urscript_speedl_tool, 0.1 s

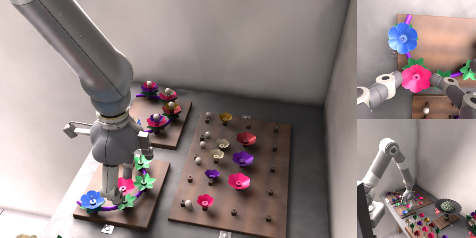R -121 671 649, 1 100 4, 22 -4 97, 43, tips 0 -35 176, 30 94 176, 0 32 178, -30 100 175. Base. Camera 1565, 0 61 79, 100 0 0

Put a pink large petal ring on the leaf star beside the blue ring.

speedl(in_tool([-0.001, 0.000, 0.034, 0.00, 0.00, 0.00]), a=5)
rq_move(207)
set_thumb([0.000, 0.000, 0.000])
set_index([0.000, 0.000, 0.000])
set_middle([0.000, 0.000, 0.000])
set_ring([0.000, 0.000, 0.000])
set_base([0.000, 0.000, 0.00])
